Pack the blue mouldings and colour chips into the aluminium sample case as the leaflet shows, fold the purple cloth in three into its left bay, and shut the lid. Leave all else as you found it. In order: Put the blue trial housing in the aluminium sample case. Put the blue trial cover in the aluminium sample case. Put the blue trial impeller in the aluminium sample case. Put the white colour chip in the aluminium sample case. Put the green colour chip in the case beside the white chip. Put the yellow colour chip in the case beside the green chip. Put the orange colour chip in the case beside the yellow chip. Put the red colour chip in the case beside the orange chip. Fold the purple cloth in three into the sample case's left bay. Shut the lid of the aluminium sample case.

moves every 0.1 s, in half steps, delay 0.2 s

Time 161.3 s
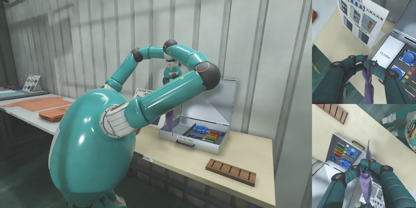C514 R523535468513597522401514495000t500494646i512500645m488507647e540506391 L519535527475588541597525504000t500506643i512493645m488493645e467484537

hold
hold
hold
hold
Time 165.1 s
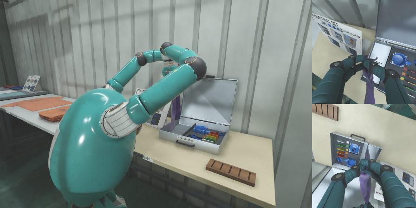C514 R523535494519597515405514530000t500494646i512500645m488507647e533501417 L539535548490587548592526472000t500506643i512493645m488493645e474492540

R502500570500526498500 L553498557502528498500e518520503
R500500572502528498500 L553498557502528498500e522522501
R500500566502526500500 L551500553502526498500
R500500540502516500500 L532500534502516500500
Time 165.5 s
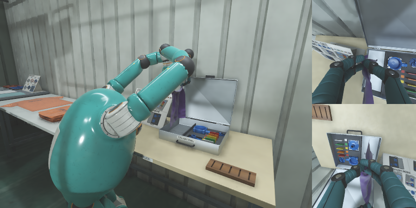C514 R524535510522597511414514549000t500494646i512500645m488507647e525500434 L552535560500588548584526453000t500506643i512493645m488493645e478497540

L511500511500506500500
hold
R500500498
hold
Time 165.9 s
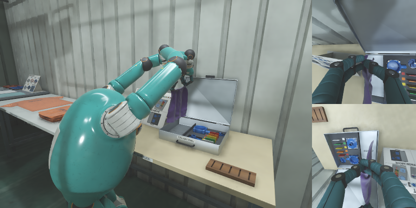C514 R524535515523597510418514555000t500494646i512500645m488507648e521500439 L556535564504588548581526447000t500506643i512493645m488493645e481499540

hold
hold
hold
hold
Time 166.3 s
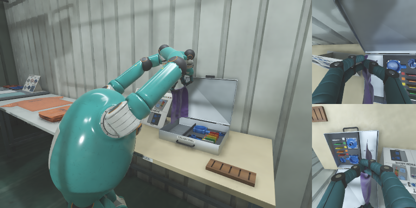C514 R524535515523597510417514555000t500494646i512500645m488507648e521500439 L556535565504587548581526447000t500506643i512493645m488493645e480499540

hold
hold
hold
hold
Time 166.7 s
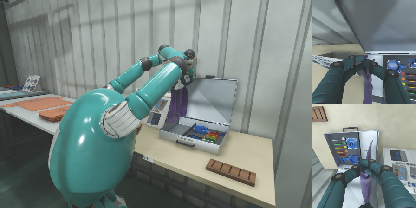C514 R524535515523597510417514555000t500494646i512500645m488507648e521500439 L556535564504587548581526447000t500506643i512493645m488493645e480499540

hold
hold
hold
hold
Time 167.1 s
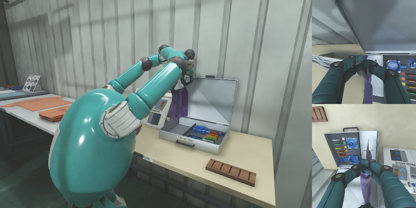C514 R524535515523597510417514555000t500494646i512500645m488507648e521500439 L556535564504587548581526447000t500506643i512493645m488493645e480499540

hold
hold
hold
hold
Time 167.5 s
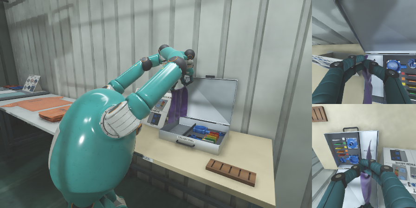C514 R524535515523597510417514555000t500494646i512500645m488507648e521500439 L556535564504587548581526447000t500506643i512493645m488493645e480499540

hold
hold
hold
hold
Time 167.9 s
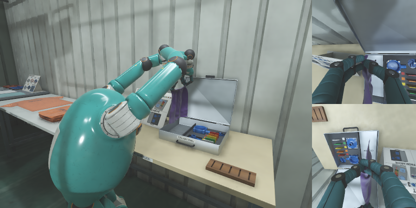C514 R524535515523597510417514555000t500494646i512500645m488507648e521500439 L556535564504587548581526447000t500506643i512493645m488493645e480499540

hold
hold
hold
hold
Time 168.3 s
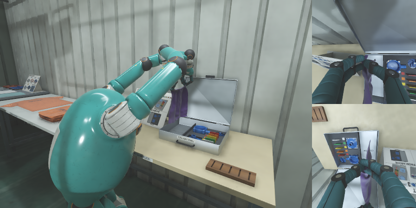C514 R524535515523597510417514555000t500494646i512500645m488507648e521500439 L556535564504587548581526447000t500506643i512493645m488493645e480499540

hold
hold
hold
hold
hold
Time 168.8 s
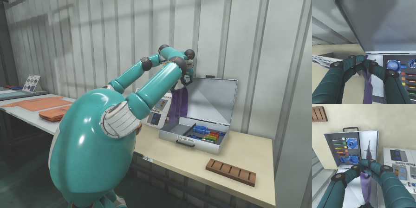C514 R524535515523597510417514555000t500494646i512500645m488507648e521500439 L556535564504587548581526447000t500506643i512493645m488493645e480499540

L500500500499482490500
L502500500499462478500
L502500502498454474500
R500500498 L500500502498454474500
R498500498 L500500502497454476500
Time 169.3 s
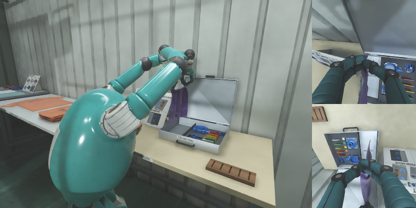C514 R524535515523597510417514555000t500494646i512500645m488507648e521500439 L556535564504587549591516463000t500506643i512493645m488493645e480499540

L500500502497458478500
L502502500499474486500
L502500500
hold
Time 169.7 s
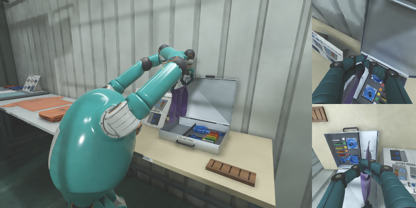C514 R524535515523597510417514555000t500494646i512499645m488507648e521500439 L556535565504588548600499493000t500507643i512494645m488493645e481499540

L500500500500500500500
hold
hold
L500500502
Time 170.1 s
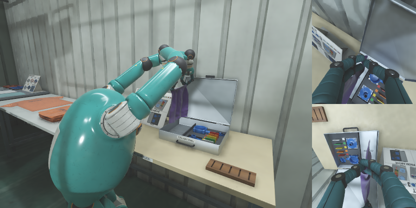C514 R524535515523597510417514555000t500494646i512499645m488507648e521500439 L556535565504587548600498495000t500507643i512494645m488492645e481499540

hold
hold
hold
hold
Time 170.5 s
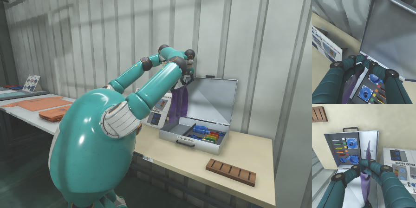C514 R524535515523597510417514555000t500494646i512499645m488507648e521500439 L556535565504587548600498495000t500507643i512494645m488492645e481499540

hold
hold
hold
hold
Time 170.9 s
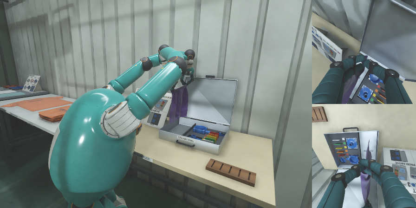C514 R524535515523597510417514555000t500494646i512499645m488507648e521500439 L556535565504587548600498495000t500507643i512494645m488492645e481499540

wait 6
L500500500
R498510502498500502500 L496510502
R490536507496500504500 L488536507498498504500
R483556513496500506500 L481556511498496506500
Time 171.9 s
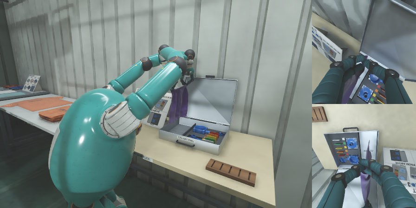C514 R524535515523597510417514555000t500494646i512499645m488507648e521501439 L556535565504587548600498495000t500507643i512494645m488492645e480499540

R477558517496500508500 L477558517496496508500
R477552517498500508500 L477552515496498508500
R483552511498500508500 L483554511496498506500
R496554502496500508500 L496554502496498506500e508514506
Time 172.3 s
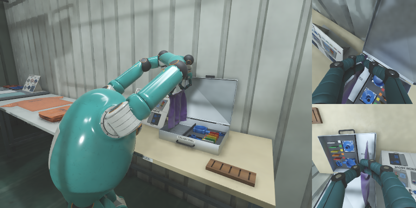C514 R520546518518598507417511554000t500494646i512499645m488507648e523506443 L552546568499588547600503497000t500507643i512494645m488492645e478501547

R516552491496500508500 L518552491496498504500
R531550480496500508500 L533550480494498502500
R541548474496500506500 L541548476494498500500
R544548471496500506500 L543548473494498500500
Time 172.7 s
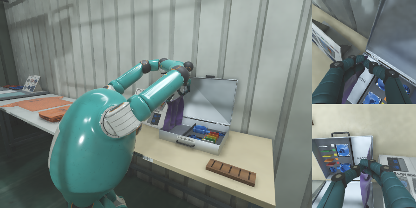C514 R521558518512599505416507554000t500494646i512499645m488507648e528513442 L553558567495590544600507499000t500507643i512494645m488492645e482506546

R544546471498500508500 L543546473492498500500
R541546476498500508500 L541546476492498498500
R529546480496500506500 L531546482494500498500
R510540493496500504500 L512542493494504500500
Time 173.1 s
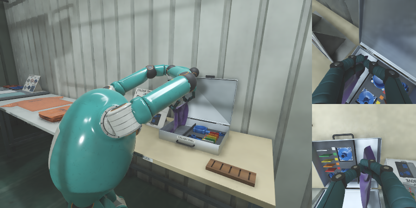C514 R530568512507600503416504554000t500494646i512499645m488507648e535519436 L562568561493592539600507500000t500507643i512494645m488492645e492515539

R483536511498500504500 L485536511494508502500
R463534524498500504500 L463532526496512504500
R456534529498500504500 L454532531496514508500
R454534529498500504500 L454534531499516512500
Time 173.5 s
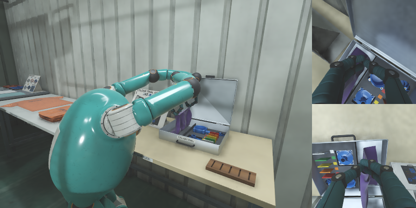C514 R530577512503600501416502554000t500494646i512499645m488507648e536524438 L562577561494593535600508496000t500507643i512494645m488492645e490518544

R454536529 L456536529501516512500
R457540527500500502500 L459540526501514512500
R463548522 L463548524501512516500
R469554520 L471554520505510516500
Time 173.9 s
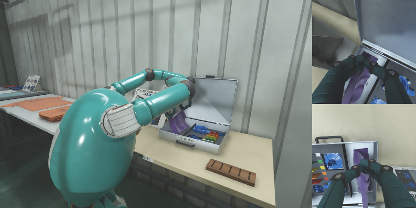C514 R520585518500600500416500554000t500494646i512499645m488507648e532528445 L552585567490593536597516484000t500507643i512494645m488492645e484518553

R475556515 L477556515505510514500
R486550509 L486550509503510510500
R508540496 L508540496496510502500
R527530480 L527530482492510494500
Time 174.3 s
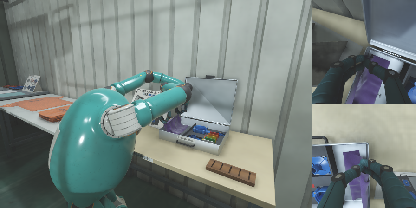C514 R514597522500600500416500554000t500494646i512499645m488507648e530534449 L546597571483590539593527476000t500506643i512494645m488493645e484523555

R541524474 L539524476489510487500
R544522471 L543522473487508481500e504508500
R544520471 L543518473485506479500
R541522474 L541520476485508481500
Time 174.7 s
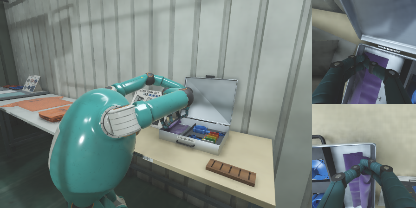C514 R520603518500600500416500554000t500494646i512499645m488507648e535537444 L552603567491594534592520468000t500506643i512494645m488493645e486526554

R537528476 L535528480487508483500
R531534480 L529534482491506484500
R527536482 L527534484491506486500
R521532485 L521530487493506490500
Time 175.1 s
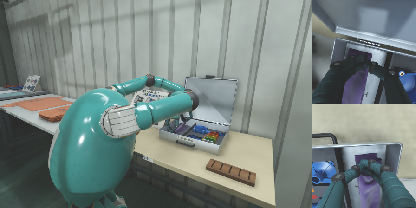C514 R529609512500600500416500554000t500494646i512499645m488507648e539541438 L561609562506597524592504462000t500506643i512494645m488493645e486530555

R512516493 L510516493
hold
L500500500500500498500
hold
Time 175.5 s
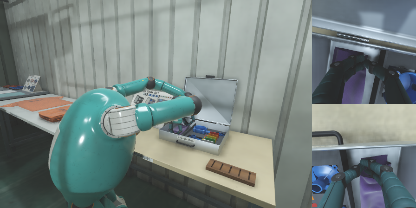C514 R533614510500600500416500554000t500494646i512499645m488507648e540543437 L564614560512597521591498459000t500506643i512494644m488493645e487532555

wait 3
L500498502
hold
R500500502 L500500502
hold
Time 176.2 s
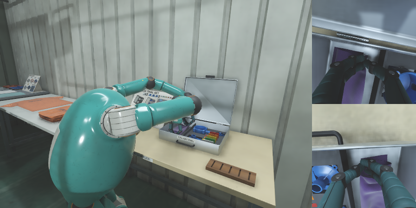C514 R533614510500600500416500554000t500494646i512499645m488507648e540543437 L564614560513597521591497459000t500506643i512494644m488493645e487532556

R500500500
Lm500503499
Rt500506497i500501500m500494497 Lt500499500i500500501m500501500
R498498500t500496499i500510501m500503499 L498498502t500506501i500494501m500495501
Rt500488500i500517502m500510499 L498496502t500512502i500489502m500490502
R498496502t500486500i500517501m500511499 L498496500t500512502i500489501m500489501
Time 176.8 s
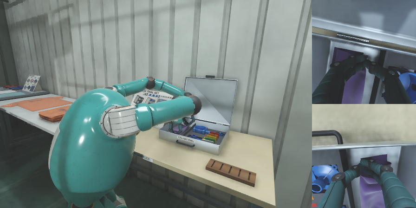C514 R533614510500600500416500554000t500494646i512500645m488508647e540543437 L564614560513597521591497459000t500507643i512493645m488492645e487532556

R498494502m500510500 L498496500i500492501
R498494502i500506500m500505500 L498494502
R498494502 L498494500
R498492502 L498494500
